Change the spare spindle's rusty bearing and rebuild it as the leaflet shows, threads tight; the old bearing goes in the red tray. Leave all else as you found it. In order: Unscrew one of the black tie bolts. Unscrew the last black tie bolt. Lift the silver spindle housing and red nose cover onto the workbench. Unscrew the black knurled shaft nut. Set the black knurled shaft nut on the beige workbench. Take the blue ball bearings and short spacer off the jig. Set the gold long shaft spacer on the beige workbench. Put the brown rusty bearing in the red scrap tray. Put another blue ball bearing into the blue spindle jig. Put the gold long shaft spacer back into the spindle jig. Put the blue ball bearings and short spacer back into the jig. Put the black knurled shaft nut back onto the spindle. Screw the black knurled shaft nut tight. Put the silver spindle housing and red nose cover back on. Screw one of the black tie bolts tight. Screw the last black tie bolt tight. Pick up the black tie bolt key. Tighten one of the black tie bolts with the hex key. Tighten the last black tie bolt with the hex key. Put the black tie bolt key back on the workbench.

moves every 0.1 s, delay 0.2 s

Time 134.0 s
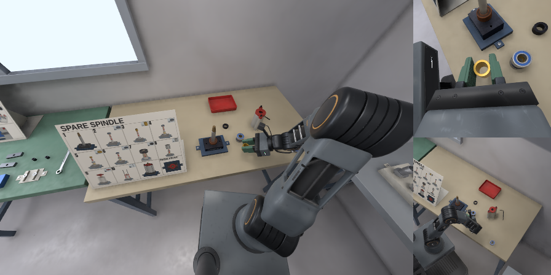C554 R546640340416550520523500597029e565543293 E505554

R500512500
R499510500
R500510500
R500510500
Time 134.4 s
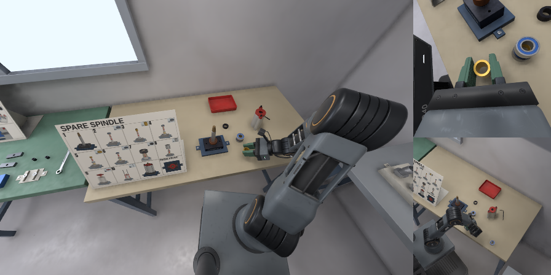C554 R548647340416550521524500597029e569547297 E505554

R500506500
R500502500
hold
hold
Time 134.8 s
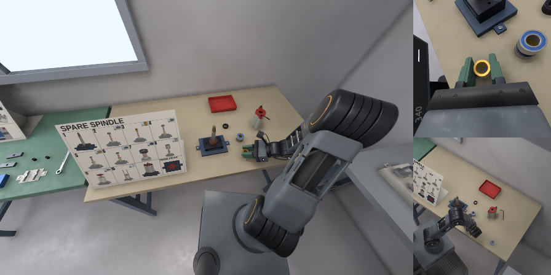C554 R548651340416550521524500597029e571549300 E505554

R500501500500500500515
hold
hold
hold
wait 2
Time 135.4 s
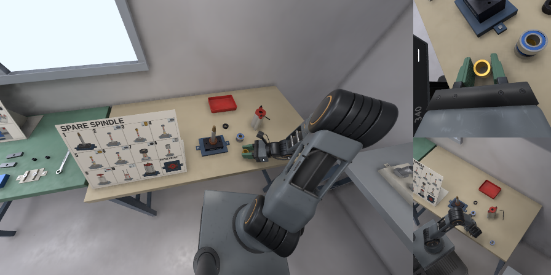C554 R548651340416550521524500597039e571549300 E505554

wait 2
R500487500
R500475500
R496469501
R492470503500499500503
